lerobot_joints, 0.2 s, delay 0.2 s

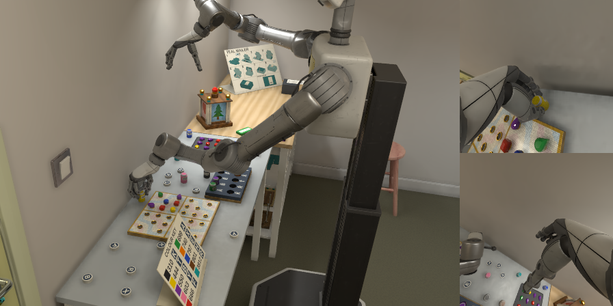R joints 72 56 -41 108 -118 96 -123, 615 -160 496, 0 0 -100, 100 0 0, 104, tips 9 -10 133, 25 112 135, 7 113 135, -11 113 131. L joints 44 1 -49 45 -4 -74 94, 729 72 36, 0 0 -100, -76 -64 0, 22, tips 15 -31 134, 26 -69 136, 6 -69 135, -11 -44 68. Torso joints 877. Base. Camera 159 1407 990, 14 -87 -47, -98 -19 4
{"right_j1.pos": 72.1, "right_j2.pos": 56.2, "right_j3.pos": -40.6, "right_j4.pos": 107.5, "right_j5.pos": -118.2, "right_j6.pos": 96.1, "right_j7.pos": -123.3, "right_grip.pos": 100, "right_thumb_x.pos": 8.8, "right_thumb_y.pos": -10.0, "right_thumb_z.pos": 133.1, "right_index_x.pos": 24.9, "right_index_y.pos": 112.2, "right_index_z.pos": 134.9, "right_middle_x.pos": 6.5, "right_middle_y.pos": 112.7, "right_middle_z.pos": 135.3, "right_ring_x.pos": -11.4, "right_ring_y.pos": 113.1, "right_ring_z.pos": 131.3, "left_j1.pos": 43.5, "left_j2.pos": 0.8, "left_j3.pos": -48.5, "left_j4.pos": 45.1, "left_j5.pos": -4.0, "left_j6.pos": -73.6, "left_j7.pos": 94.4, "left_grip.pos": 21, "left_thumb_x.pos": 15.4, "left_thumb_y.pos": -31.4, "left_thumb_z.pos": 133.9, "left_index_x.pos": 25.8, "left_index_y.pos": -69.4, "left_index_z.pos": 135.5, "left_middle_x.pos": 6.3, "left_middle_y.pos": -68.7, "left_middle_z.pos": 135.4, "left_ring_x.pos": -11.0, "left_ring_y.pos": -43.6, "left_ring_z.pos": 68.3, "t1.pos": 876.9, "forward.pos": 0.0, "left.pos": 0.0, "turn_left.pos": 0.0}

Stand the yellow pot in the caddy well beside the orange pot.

{"right_j1.pos": 72.2, "right_j2.pos": 56.2, "right_j3.pos": -40.6, "right_j4.pos": 107.6, "right_j5.pos": -118.1, "right_j6.pos": 96.2, "right_j7.pos": -123.3, "right_grip.pos": 100, "right_thumb_x.pos": 8.8, "right_thumb_y.pos": -9.9, "right_thumb_z.pos": 133.1, "right_index_x.pos": 24.9, "right_index_y.pos": 112.2, "right_index_z.pos": 134.9, "right_middle_x.pos": 6.5, "right_middle_y.pos": 112.7, "right_middle_z.pos": 135.4, "right_ring_x.pos": -11.4, "right_ring_y.pos": 113.0, "right_ring_z.pos": 131.4, "left_j1.pos": 42.3, "left_j2.pos": 3.2, "left_j3.pos": -47.8, "left_j4.pos": 55.6, "left_j5.pos": -3.6, "left_j6.pos": -81.1, "left_j7.pos": 92.1, "left_grip.pos": 7, "left_thumb_x.pos": 16.4, "left_thumb_y.pos": -44.3, "left_thumb_z.pos": 130.9, "left_index_x.pos": 24.7, "left_index_y.pos": -62.2, "left_index_z.pos": 133.5, "left_middle_x.pos": 6.0, "left_middle_y.pos": -63.2, "left_middle_z.pos": 133.6, "left_ring_x.pos": -11.0, "left_ring_y.pos": -44.6, "left_ring_z.pos": 63.3, "t1.pos": 876.0, "forward.pos": 0.0, "left.pos": 0.0, "turn_left.pos": 0.0}
